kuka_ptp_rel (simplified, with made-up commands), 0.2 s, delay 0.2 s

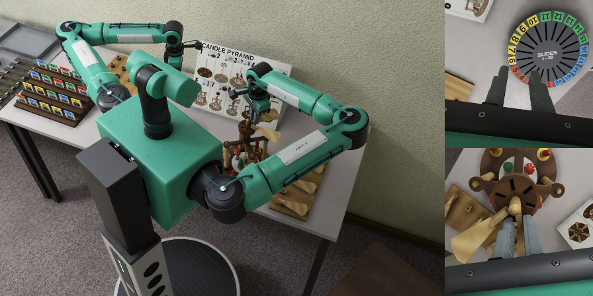R joints 103 18 -99 109 -78 81 -74, 470 12 279, -4 1 -100, 29 96 0, 13. L joints 104 81 -100 128 94 -92 0, 424 388 276, 0 0 -100, -72 -69 0, 28. Torso joints 676. Base. Camera -389 -718 1473, 44 46 -77, 72 -70 -1

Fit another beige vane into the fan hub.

R: PTP_REL {A1 0.60, A2 1.60, A3 0.33, A4 -0.86, A5 0.95, A6 0.73, A7 1.70}
R: GRIP(18.5)
L: PTP_REL {A1 0.00, A2 -0.10, A3 0.01, A4 -0.03, A5 0.02, A6 -0.02, A7 0.06}
